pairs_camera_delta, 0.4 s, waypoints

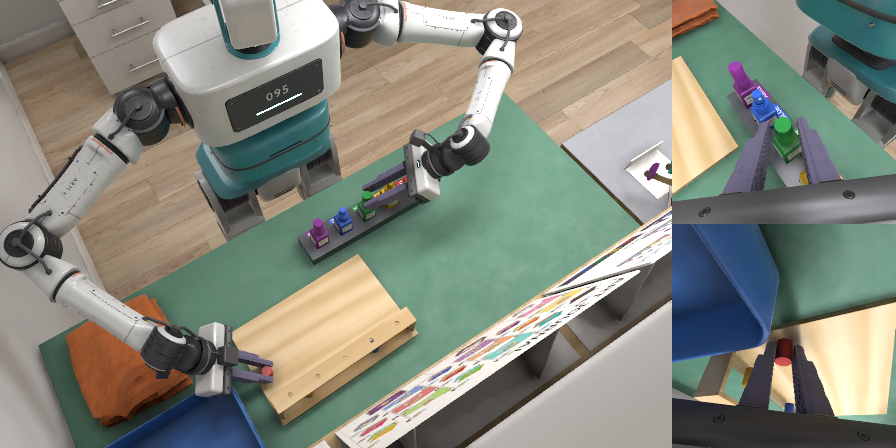R -146 305 1145, 58 35 73, -6 -88 47, 21. L 76 -62 1242, -72 35 60, -4 -88 47, 33. Base. Camera 1178, -3 -47 -88

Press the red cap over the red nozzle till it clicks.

R: position x=+0 y=-6 z=-8 rotation rx=-0.1 ry=-0.1 rz=-0.2 grip=-21 | L: position x=+2 y=-4 z=-7 rotation rx=+0.2 ry=-0.4 rz=+0.3 grip=-1 | base forward=+0 left=+0 turn_left=+0.0
